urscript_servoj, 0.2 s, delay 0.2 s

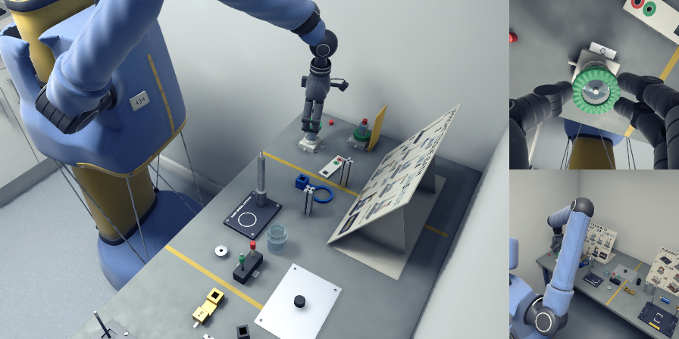R joints 141 -2 -129 103 -39 42 -82, 658 163 101, -1 0 -100, 15 -99 0, 45, tips 0 -34 177, 15 34 178, -15 33 178. Torso joints 458. Base. Camera 956 -851 899, -32 64 -70, 90 44 -1
servoj([2.4603, -0.0433, -2.2455, 1.8055, -0.6771, 0.7264, -1.4247])
rq_move(180)
set_thumb([0.000, -0.034, 0.177])
set_index([0.015, 0.034, 0.178])
set_middle([-0.015, 0.033, 0.178])
set_torso([0.458])
set_base([0.000, 0.000, 0.0000])

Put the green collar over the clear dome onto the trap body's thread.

servoj([2.4297, -0.0483, -2.2506, 1.8184, -0.6725, 0.6836, -1.4155])
rq_move(204)
set_thumb([0.000, -0.021, 0.174])
set_index([0.015, 0.024, 0.176])
set_middle([-0.015, 0.023, 0.176])
set_base([0.000, 0.000, -0.0003])
